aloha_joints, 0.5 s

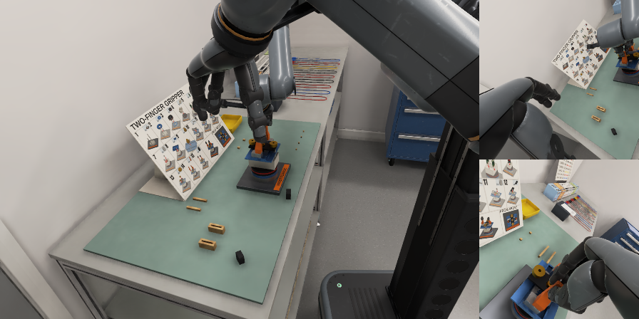R joints 92 36 -104 109 91 -99 -170, 465 -107 203, 3 -6 -100, -17 -98 5, 3, tips 17 36 123, 24 56 125, 6 54 124, -14 43 56. L joints 13 75 17 122 99 -87 -7, 482 317 463, 0 0 -100, -70 71 0, 96, tips 17 13 122, 29 -106 123, 6 -107 125, -13 -40 67. Torso joints 837. Base. Camera 425 713 660, 11 -83 -55, -99 -7 -9
[0.234, 1.301, 0.304, 2.130, 1.728, -1.514, -0.131, 1.00, 0.017, 0.013, 0.122, 0.029, -0.106, 0.123, 0.006, -0.107, 0.125, -0.013, -0.040, 0.067, 1.597, 0.631, -1.820, 1.910, 1.596, -1.731, -2.964, 0.03, 0.017, 0.036, 0.123, 0.024, 0.056, 0.125, 0.006, 0.054, 0.124, -0.014, 0.043, 0.056, 0.837, 0.000, 0.000, 0.000]

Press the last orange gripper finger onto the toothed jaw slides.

[0.234, 1.302, 0.305, 2.130, 1.729, -1.515, -0.130, 1.00, 0.017, 0.013, 0.122, 0.029, -0.107, 0.123, 0.006, -0.107, 0.125, -0.013, -0.040, 0.067, 1.595, 0.629, -1.822, 1.909, 1.595, -1.728, -2.963, 0.15, 0.017, 0.030, 0.123, 0.025, 0.063, 0.125, 0.006, 0.062, 0.124, -0.014, 0.042, 0.058, 0.837, 0.000, 0.000, 0.000]
